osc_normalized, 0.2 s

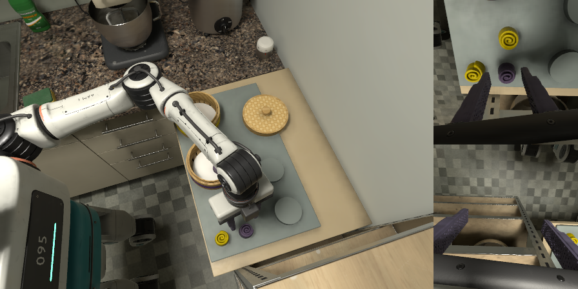R 358 -256 199, 0 0 -100, 0 100 0, 128. L 520 14 87, 5 -18 -98, 95 30 -1, 54. Camera 459 -70 754, 4 41 -91, 98 -18 -3

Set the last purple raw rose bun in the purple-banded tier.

[0.000, 0.000, 0.000, 0.000, 0.000, 0.000, -1.00, 0.017, -0.071, -0.017, -0.027, -0.010, -0.056, 0.16]
